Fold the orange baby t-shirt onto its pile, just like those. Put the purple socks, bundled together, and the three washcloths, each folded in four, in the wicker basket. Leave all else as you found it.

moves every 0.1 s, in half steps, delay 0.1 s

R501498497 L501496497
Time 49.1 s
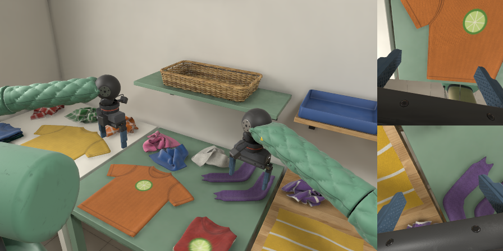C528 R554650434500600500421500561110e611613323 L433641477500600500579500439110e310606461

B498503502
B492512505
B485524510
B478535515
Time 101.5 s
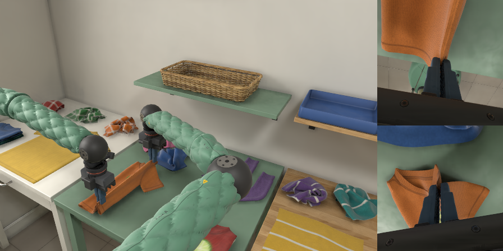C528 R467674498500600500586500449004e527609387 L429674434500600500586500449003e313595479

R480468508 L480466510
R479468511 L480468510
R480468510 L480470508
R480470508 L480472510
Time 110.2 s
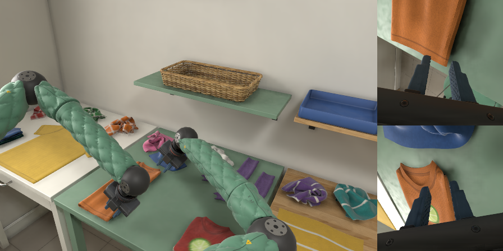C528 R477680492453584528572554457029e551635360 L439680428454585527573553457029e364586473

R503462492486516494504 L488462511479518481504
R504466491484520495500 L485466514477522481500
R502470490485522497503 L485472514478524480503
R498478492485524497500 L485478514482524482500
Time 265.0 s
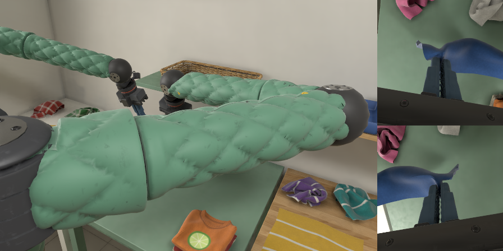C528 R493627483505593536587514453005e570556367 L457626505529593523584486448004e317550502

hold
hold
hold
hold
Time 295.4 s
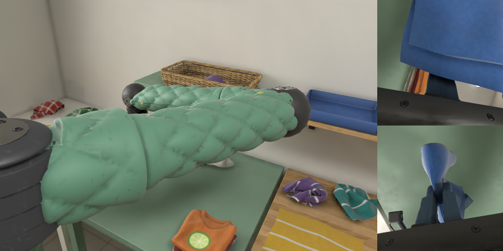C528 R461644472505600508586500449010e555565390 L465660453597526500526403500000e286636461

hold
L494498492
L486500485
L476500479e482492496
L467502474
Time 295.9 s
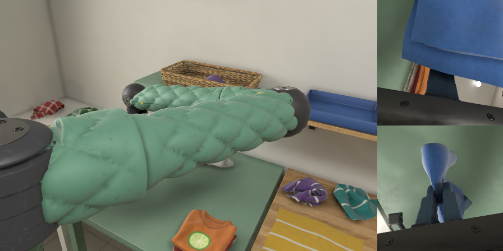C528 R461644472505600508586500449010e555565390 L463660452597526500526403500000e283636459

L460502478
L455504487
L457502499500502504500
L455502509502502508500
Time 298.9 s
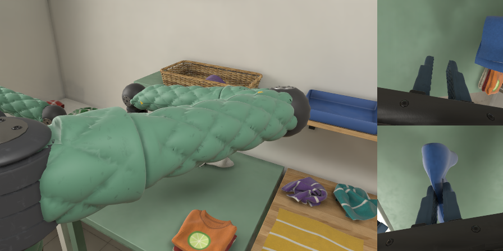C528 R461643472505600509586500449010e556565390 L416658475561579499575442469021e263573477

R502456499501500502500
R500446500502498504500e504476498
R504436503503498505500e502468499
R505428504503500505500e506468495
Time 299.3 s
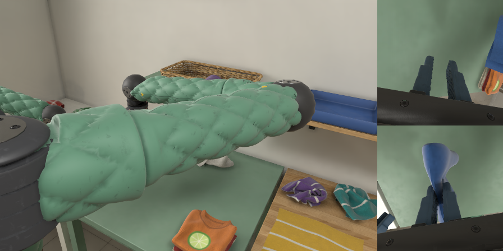C528 R462633473503599510587503450010e557559388 L416658475561579499575442469021e263573477

R506424508503500505500e504474495
R507422510505500504500
R507424510505500504500
R507426510503500505500
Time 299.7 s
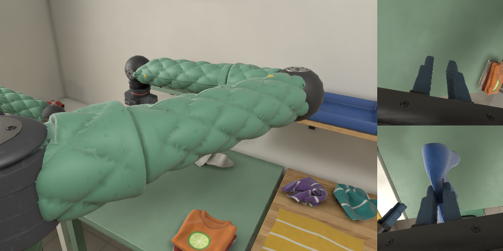C528 R463617475499599513586507450010e559552386 L416658475561579499575442469021e263573477

R507426514504498507500
R507430514504498507500
R510428515505500506500
R510430515505500506500
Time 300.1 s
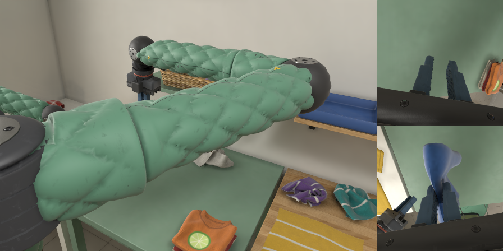C528 R464604478495599514586511451010e560548385 L416658475561579499575442469021e263573477

R511430517505500506500
R511428517503500505500e496472502
R513422520505500506500
R515422524505500506500
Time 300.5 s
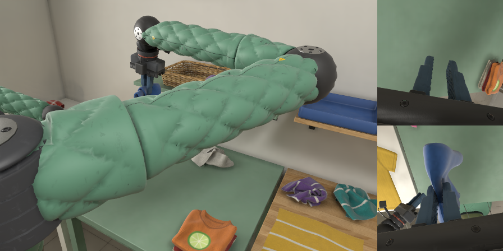C528 R467587484491598518586517451010e560540383 L416658475561579499575442469021e263574477

R516418528505500506500
R517418529505498506500 L501496497
R518426531505498506500
R520428535506500508500
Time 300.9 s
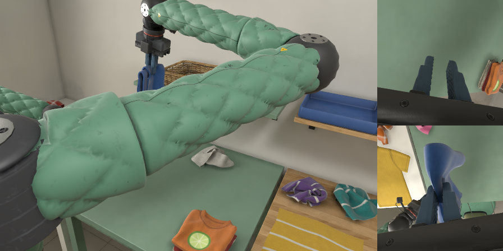C528 R470571490487597521585522453010e559535383 L416658475561579499575442469021e263573477

R520434535506500508500
R524442537506500508500
R525456539506500508500
R524466542506500508500
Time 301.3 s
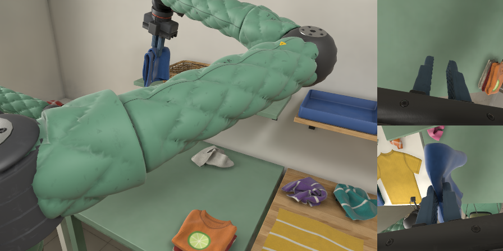C528 R474560498482595524584528453010e558533384 L416658475561579499575442469021e263573477

R525476545506500508500
R528484551506500508500
R531490556507500510500
R536490562509500509500e482516527
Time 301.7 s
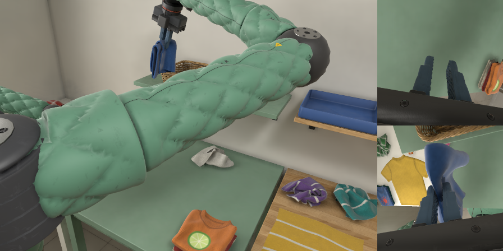C528 R481556511475593528582536455010e556535388 L416658475561579499575442469021e263573477

R538490566509500509500
R538490566509500509500
R535492563509500509500
R534494561510500511500
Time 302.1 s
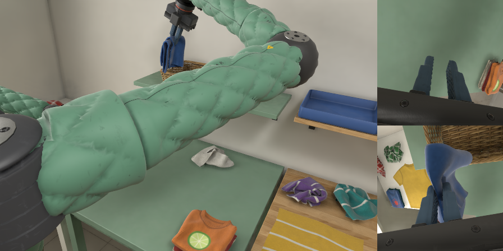C528 R489555526469589533579543457009e552537393 L416658475561579499575442469021e263573477

R533500555508498512500
R532510549507498510500
R527526544507500510500
R525540544505500511500
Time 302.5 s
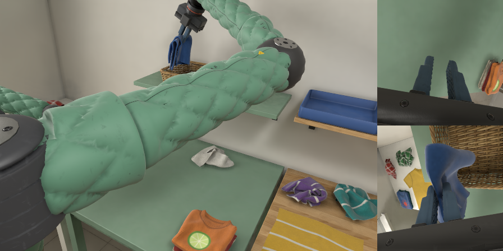C528 R495558537462585537576551460009e549542398 L416658475561579499575442469021e263573477

R524546537505500511500
R517544529505500509500
R513536520504500507500
R508522512
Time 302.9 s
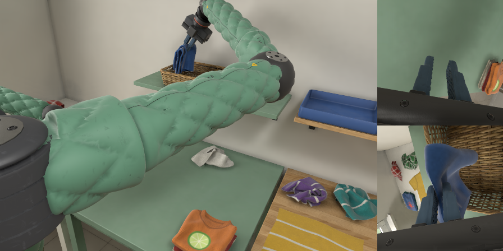C528 R499568545457582539573557462009e546550401 L416658475561579499575442469021e263573477

R506508504
R501500497501500502500
hold
hold
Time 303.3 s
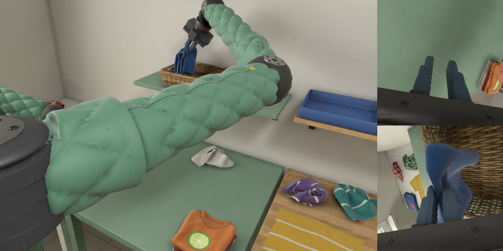C528 R500569546456581539572557462009e546551402 L416658475561579499575442469021e263573476

hold
hold
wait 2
R497496499504500503500
R492496502505500506500
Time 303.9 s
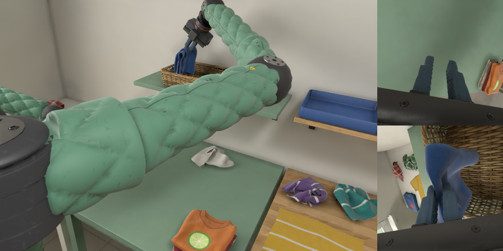C528 R500569546456581539572558462009e546552402 L416658475561579499575442469021e263573477

R488498506505498511500
R484500508506498512500
R481502512508500512500
R478504514509500513500
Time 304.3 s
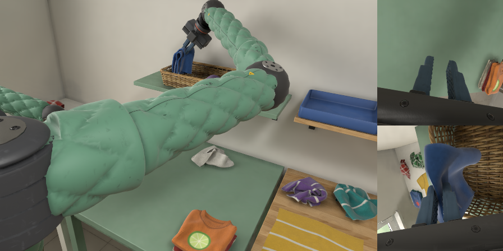C528 R496570549450575542568565465009e545556402 L416658475561579499575442469021e263573477

R477506512509498513500
R479506511508498512500
R480508508505500511500
R480512508505500509500
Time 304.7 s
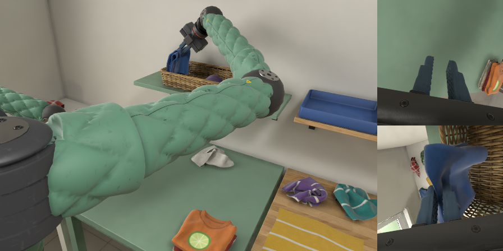C528 R492572552444569545563571469009e544560404 L416658475561579499575442469021e263573477

R485516506505500506500
R492518502
R503518496
R511516490
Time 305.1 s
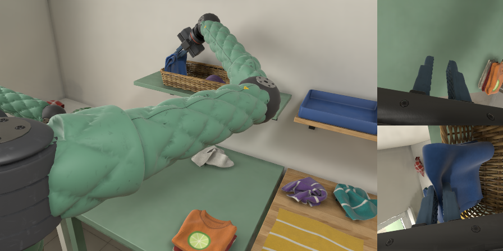C528 R489577553442566547561574471009e543565404 L416658475561579499575442469021e263573477

R516518487
R518518486
R520516486
R520512486497498499500
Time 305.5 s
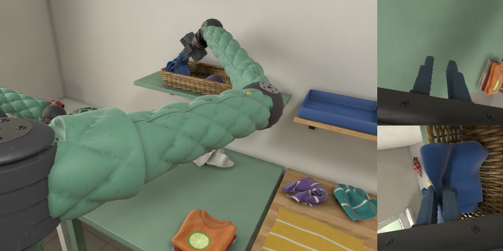C528 R493581551442566547561574471009e545568401 L416658475561579499575442469021e263573477

R520510483496498497500
R520510483495500496500
R522512482495500494500
R523510484495500494500
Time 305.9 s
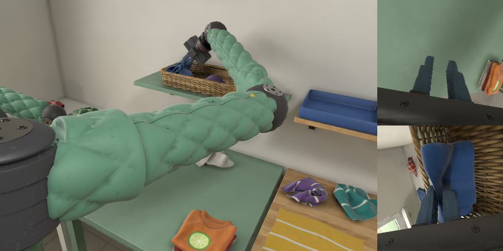C528 R497584549443569545562572469009e547568400 L416658475561579499575442469021e263573476

R523512484496500493500
R523512484495500491500
R523514484495500491500
R521514485494502492500
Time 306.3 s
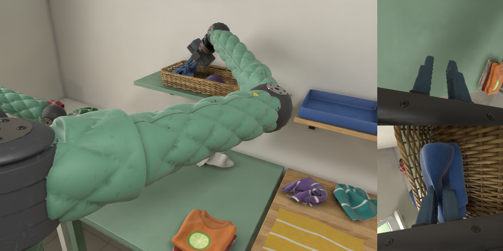C528 R502588546447574542567566466009e549566398 L416658475561579499575442469021e263573477

R521516485493502490500
R523514484494500488500
R525514483494500488500
R523512484492500488500
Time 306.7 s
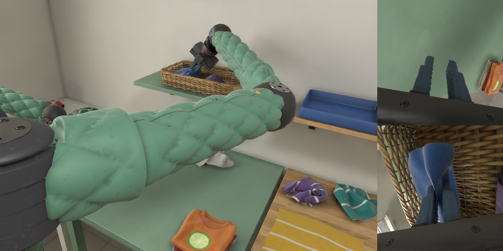C528 R507592543454580538571559463009e550565396 L416658475561579499575442469021e263573476

R520512486492500488500
R518510486492500488500
R514508488493500490500
R509504491495500494500
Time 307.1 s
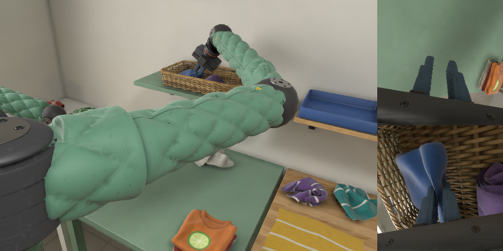C528 R511595541460585534575552460009e550562397 L416658475561579499575442469021e263573476

hold
R502498495499500498500
hold
hold
hold
